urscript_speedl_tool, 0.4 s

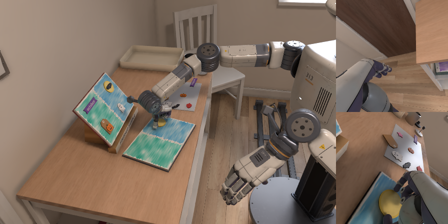R -72 800 961, 0 100 0, 39 0 92, 33, tips 15 14 110, 16 79 110, 6 45 63, -10 43 56, -22 42 51. L 178 587 433, 0 100 0, 96 0 29, 96, tips 15 12 123, 21 -106 124, 4 -106 125, -13 -107 122, -28 -104 102. Base. Camera 813, -2 61 79, 100 4 0

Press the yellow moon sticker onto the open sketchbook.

speedl(in_tool([0.000, -0.005, -0.036, 0.00, 0.00, 0.00]), a=5) # right
rq_move(159) # right
set_thumb([-0.003, -0.018, 0.013]) # right
set_index([-0.002, 0.020, 0.016]) # right
set_middle([0.000, 0.000, 0.000]) # right
set_ring([0.000, 0.000, 0.000]) # right
set_little([0.000, 0.000, 0.000]) # right
speedl(in_tool([0.000, 0.000, 0.000, 0.00, 0.00, 0.00]), a=5) # left
rq_move(0) # left
set_thumb([0.000, 0.000, 0.000]) # left
set_index([0.000, 0.000, 0.000]) # left
set_middle([0.000, 0.000, 0.000]) # left
set_ring([0.000, 0.000, 0.000]) # left
set_little([0.000, 0.000, 0.000]) # left
set_base([0.000, 0.000, 0.000])
